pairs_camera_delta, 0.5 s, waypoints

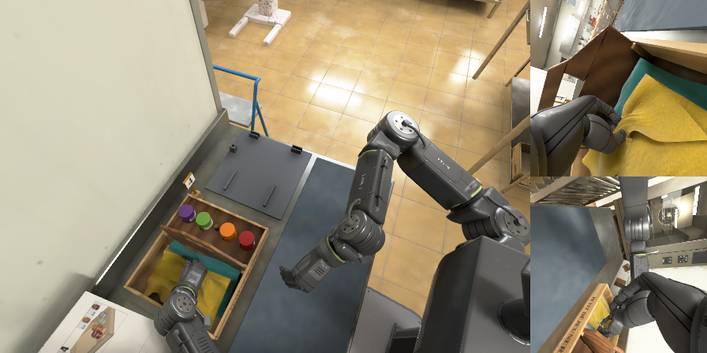R 62 229 638, -50 22 83, -47 74 -48, 0, tips 12 37 103, 18 44 105, 3 41 105, -10 42 103, -23 43 92. L -200 297 806, -27 37 89, -37 81 -45, 0, tips 14 -39 100, 18 -51 104, 3 -52 103, -11 -52 102, -23 -53 92. Base. Camera 857, -3 -52 -85

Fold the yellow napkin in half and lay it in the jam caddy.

R: position x=+0 y=+0 z=+0 grip=+1 thumb thumb_x=+1 thumb_y=+3 thumb_z=-1 index index_x=+0 index_y=-2 index_z=-1 middle middle_x=+0 middle_y=-1 middle_z=-1 ring ring_x=+0 ring_y=+0 ring_z=+0 little little_x=+0 little_y=+0 little_z=+0 | L: position x=+0 y=+1 z=+2 rotation rx=+0.1 ry=+0.1 rz=-0.1 grip=+3 thumb thumb_x=-1 thumb_y=+5 thumb_z=+3 index index_x=+0 index_y=+1 index_z=+0 middle middle_x=+0 middle_y=+1 middle_z=+1 ring ring_x=+0 ring_y=+4 ring_z=+0 little little_x=+0 little_y=+3 little_z=+0 | base forward=+0 left=+0 turn_left=+0.0
